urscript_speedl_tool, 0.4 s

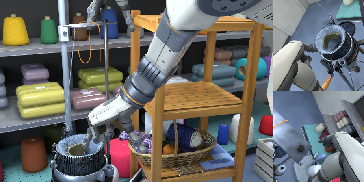R -67 94 825, 0 100 0, -95 0 31, 96, tips 15 -12 123, 21 106 124, 4 106 125, -13 107 122, -28 104 102. L -56 334 605, 0 100 0, 97 0 -23, 89, tips 13 31 114, 21 -106 124, 5 -40 64, -10 -38 59, -20 -34 58. Camera 1188, 0 32 95, 100 -1 0

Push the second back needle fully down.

speedl(in_tool([0.000, 0.000, 0.000, 0.00, 0.00, 0.00]), a=5) # right
rq_move(0) # right
set_thumb([0.000, 0.000, 0.000]) # right
set_index([0.000, 0.000, 0.000]) # right
set_middle([0.000, 0.000, 0.000]) # right
set_ring([0.000, 0.000, 0.000]) # right
set_little([0.000, 0.000, 0.000]) # right
speedl(in_tool([0.000, -0.001, 0.041, 0.00, 0.00, 0.00]), a=5) # left
rq_move(20) # left
set_thumb([0.000, 0.000, 0.000]) # left
set_index([0.000, 0.000, 0.000]) # left
set_middle([0.000, 0.000, 0.000]) # left
set_ring([0.000, 0.000, 0.000]) # left
set_little([-0.003, -0.006, -0.007]) # left
